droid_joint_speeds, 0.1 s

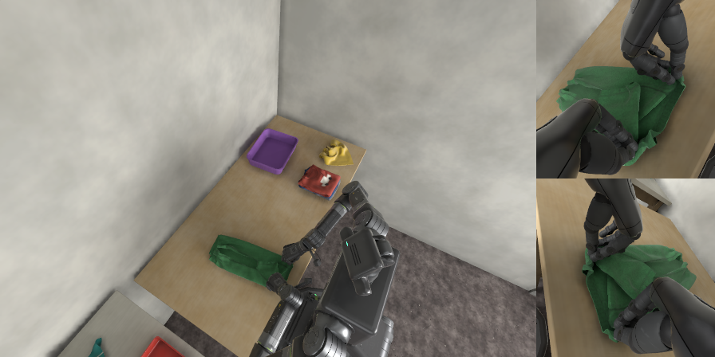R joints 28 54 -79 133 12 -55 44, 259 -107 26, 1 0 -100, 73 68 1, 0, tips 15 39 125, 21 50 126, 4 53 126, -12 47 121, -27 49 109. L joints 33 34 -88 129 0 -79 66, 255 22 25, 1 0 -100, -88 47 -1, 0, tips 14 -44 124, 22 -48 125, 4 -52 125, -13 -48 121, -28 -49 109. Torso joints 346. Base. Camera 109 382 1383, 30 -52 -80, -87 -49 0

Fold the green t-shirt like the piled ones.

[0.15, 0.03, 0.11, 0.15, 0.15, -0.10, -0.05, 1.00, 0.000, 0.000, 0.000, 0.000, 0.000, 0.000, 0.000, 0.000, 0.000, 0.000, 0.000, 0.000, 0.000, 0.000, 0.000, 0.13, 0.00, 0.12, 0.16, 0.10, -0.17, -0.10, 1.00, 0.000, 0.000, 0.000, 0.000, 0.000, 0.000, 0.000, 0.000, 0.000, 0.000, 0.000, 0.000, 0.000, 0.000, 0.000, 0.000, 0.000, 0.000, 0.00]
